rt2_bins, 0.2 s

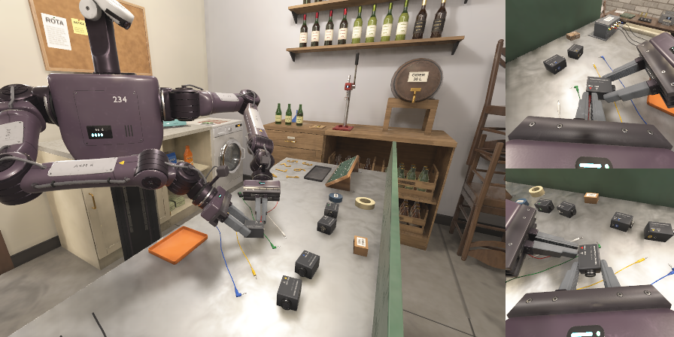R 437 329 48, 28 71 -65, 93 -37 0, 39. L 419 381 51, 79 -33 -52, -38 -92 0, 4. Camera 967 155 400, -89 32 -32, 34 94 1

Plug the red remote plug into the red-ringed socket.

0 130 127 128 129 127 126 255 126 128 128 129 129 130 255
